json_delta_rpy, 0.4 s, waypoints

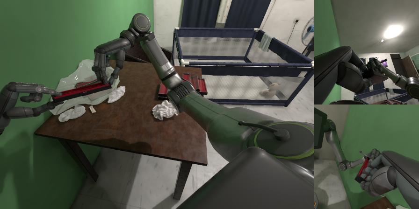R 598 -153 1094, -30 42 -85, -4 89 46, 3, tips 20 44 147, 30 66 149, 10 64 148, -12 51 67, -26 50 61. L 588 12 1098, -1 -96 -29, -33 27 -90, 0, tips 18 -40 148, 20 -62 148, 7 -54 75, -12 -51 67, -26 -50 61. Camera 126 -48 1382, 61 -42 -67, -56 -83 0

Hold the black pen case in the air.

{"right": {"position": {"x": -0.1, "y": -0.1, "z": -0.4}, "grip": 0.26, "thumb": {"thumb_x": -1.7, "thumb_y": -11.8, "thumb_z": 1.3}, "index": {"index_x": -0.9, "index_y": 11.7, "index_z": -0.2}, "middle": {"middle_x": -0.6, "middle_y": 19.3, "middle_z": 0.2}, "ring": {"ring_x": 0.1, "ring_y": -1.9, "ring_z": 6.9}, "little": {"little_x": 1.0, "little_y": -3.0, "little_z": 5.9}}, "left": {"position": {"x": 0.0, "y": 0.5, "z": 0.6}, "rotation": {"roll": -0.5, "pitch": -0.1, "yaw": 0.1}, "thumb": {"thumb_x": 3.2, "thumb_y": -30.8, "thumb_z": -12.9}, "index": {"index_x": 5.1, "index_y": 26.7, "index_z": -12.8}, "middle": {"middle_x": -0.1, "middle_y": 0.4, "middle_z": 0.4}, "ring": {"ring_x": -0.3, "ring_y": -1.0, "ring_z": -0.4}, "little": {"little_x": 0.5, "little_y": 0.0, "little_z": 0.1}}}
